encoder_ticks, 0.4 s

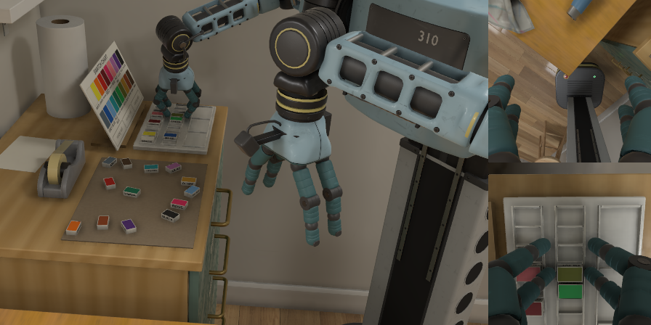R joints 97 123 -117 111 -117 81 33, 186 -605 833, -19 -24 -95, -78 62 0, 38, tips 19 -27 131, 19 27 131, -19 25 130, -19 -25 130. L joints 96 35 -84 106 -82 98 -18, 431 92 1027, 0 0 -100, 0 -100 0, 112, tips 19 66 131, 19 -66 131, -19 -66 131, -19 66 131. Torso joints 684. Base. Camera 872 551 1446, -54 -68 -49, -80 59 6
3156,3444,714,3312,714,2970,2428,38,19,-27,131,19,27,131,-19,25,130,-19,-25,130,3144,2446,1094,3253,1112,3163,1840,112,19,66,131,19,-66,131,-19,-66,131,-19,66,131,684,0,0,2048

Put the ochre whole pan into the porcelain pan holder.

3152,3453,738,3325,720,2990,2424,38,19,-28,131,19,27,131,-19,27,131,-19,-28,131,3144,2446,1094,3253,1112,3163,1840,112,19,66,131,19,-66,131,-19,-66,131,-19,66,131,684,0,0,2048
